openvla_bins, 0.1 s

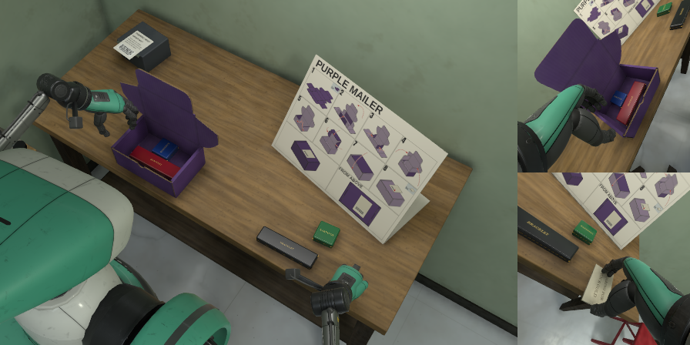R 192 287 1343, 1 54 84, 56 -70 44, 70, tips 15 9 126, 23 94 126, 6 94 124, -10 42 57, -22 41 53. L -363 -114 1445, 1 54 84, -91 35 -22, 50, tips 15 -14 124, 21 -80 125, 4 -80 125, -13 -80 122, -27 -82 109. Base. Camera 2103, 0 -54 -84

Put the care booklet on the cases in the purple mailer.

128 128 128 128 128 128 213 128 128 128 128 128 128 128 128 128 128 128 128 128 128 128 128 128 128 128 128 128 134 128 128 128 128 128 128 128 128 128 128 128 128 128 128 128 128 128 128
